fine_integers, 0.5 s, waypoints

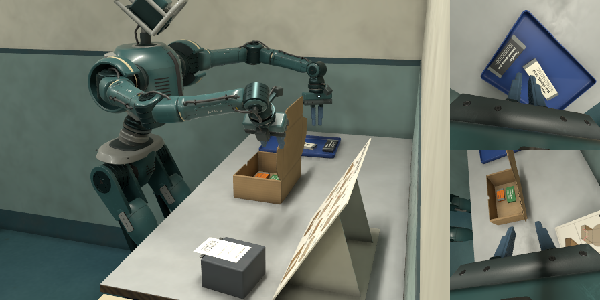R 601 -227 235, -5 64 -77, 100 8 0, 41. L 524 423 109, 6 -9 -99, -82 -57 0, 14. Base. Camera 1123 -1504 699, -44 83 -33, 89 46 -3
60091,-22678,23454,-17365,-18821,-6272,4054,52419,42306,10873,27349,-14260,1545,1398,0,0,0

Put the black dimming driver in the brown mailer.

60092,-22679,23462,-17355,-18818,-6275,4054,57738,44557,6920,23015,-20332,1359,1398,8,2,1
